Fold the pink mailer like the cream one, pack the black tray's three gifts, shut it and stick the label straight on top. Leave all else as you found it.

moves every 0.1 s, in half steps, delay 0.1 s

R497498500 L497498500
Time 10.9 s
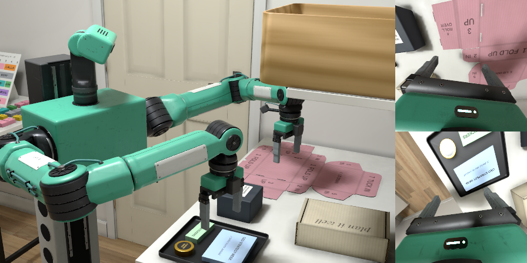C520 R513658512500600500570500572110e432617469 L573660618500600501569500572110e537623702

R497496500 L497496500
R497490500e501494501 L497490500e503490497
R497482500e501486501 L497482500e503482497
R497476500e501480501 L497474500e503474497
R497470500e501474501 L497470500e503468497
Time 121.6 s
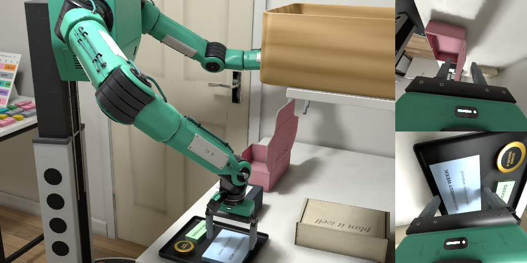C520 R521687528500600501410499543110e459571491 L592640679473582449589501455050e515597726

R499522501
hold
hold
hold
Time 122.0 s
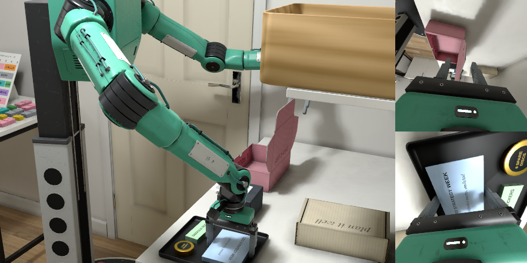C520 R521691528500600500409500542110e460574493 L592640679473582449589501455050e515597726

R497500500500500500489
hold
hold
hold
hold
R499500501500500500493
R499500501500500500504
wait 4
R499466501
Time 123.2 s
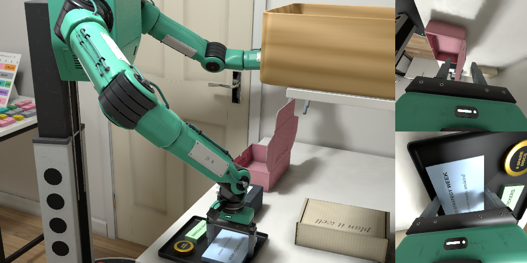C520 R521691528500600500409500542105e460574493 L592640679473582449589501455050e515597726

R499432501
R499410501e484454479
R497402506
R499408521
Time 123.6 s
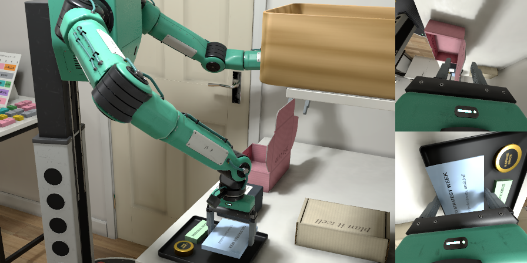C520 R521679528500600500409500542105e457568489 L592640679473582449589501455050e515597726

R500424538
R502446559
R501466578499502501500
R503482590e553506525
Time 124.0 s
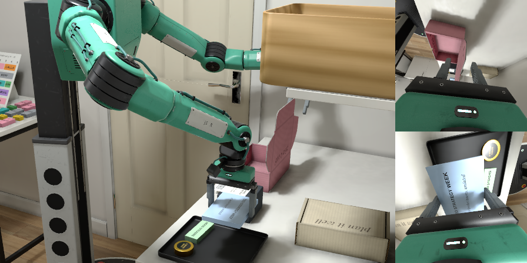C520 R521663535500600500410500543105e455562487 L592640679473582449589501455050e515596726

R502490595500502500500
R502494598
R501496599501502501500
R502496600
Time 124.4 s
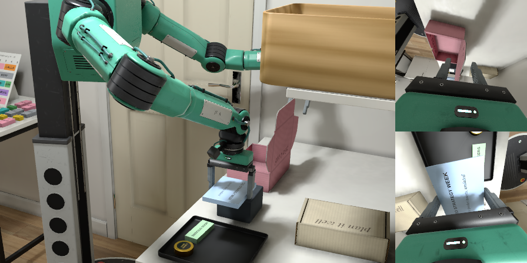C520 R522661556500600500410500544105e466565493 L592640679473582449589501455050e515597726

R501496602500502500500e564520552
R501496602e566516556
R502496600501502499500
R508496600501502499500
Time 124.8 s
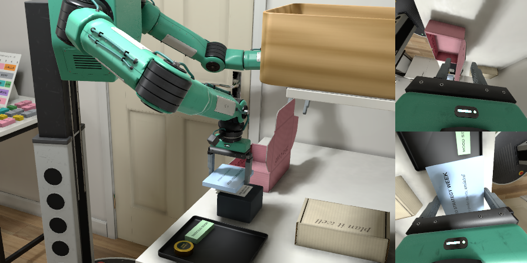C520 R523661581500600500411500546105e483571507 L592640679473582449589501455050e515597726

R515496599500502500500
R523498595500502500500
R530498594e557516580
R539500591e554512583
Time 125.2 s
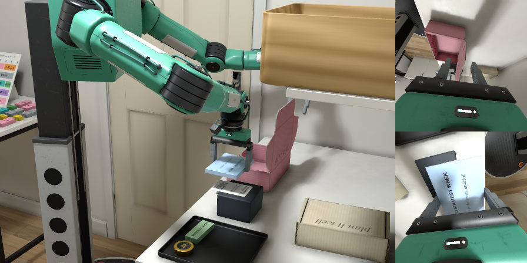C520 R527661602500600500412499547105e495575523 L592640679473582449589501455050e515597726

R544500588e548512586
R545500586
R547500585
R547500585
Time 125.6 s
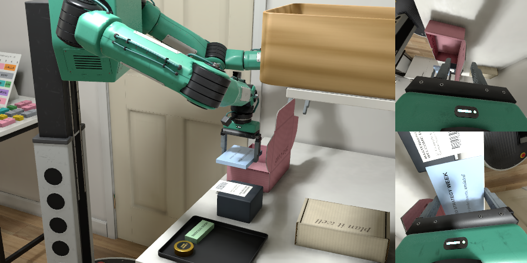C520 R537661622499600500412499547105e504578543 L592640679473582449589501455050e515597726

R548500586
R551508583e525508602
R551516577
R549524568
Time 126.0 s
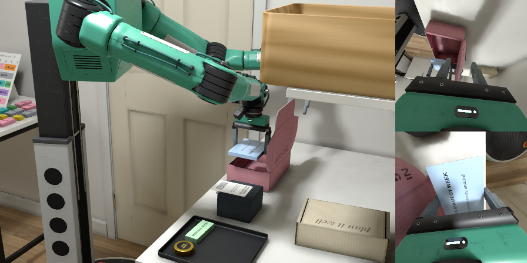C520 R547663639499600500412499547105e509580559 L592640679473582449589501455050e515597726

R543528557
R525518532
hold
hold
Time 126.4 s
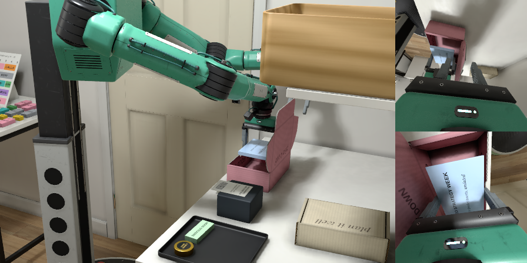C520 R556668652499600500412499547105e509583576 L592640680473582449589501455050e515597726

hold
hold
R499498499
R499498499
